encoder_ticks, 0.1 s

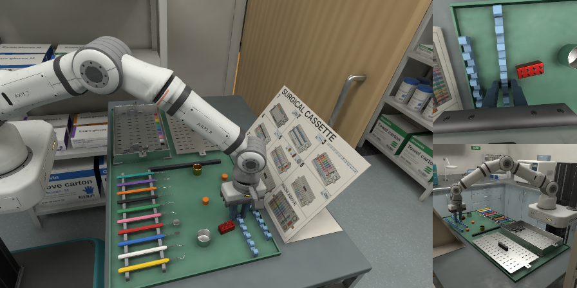R joints 24 59 64 0 57 64, 695 -280 20, 0 0 -100, -100 -4 0, 24. Torso joints 533. Base. Camera 436 -720 640, 29 75 -60, 95 -29 10
2319,2722,2776,2048,2692,2776,24,533,0,0,2048

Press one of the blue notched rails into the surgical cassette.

2319,2722,2776,2048,2692,2776,0,533,0,0,2048
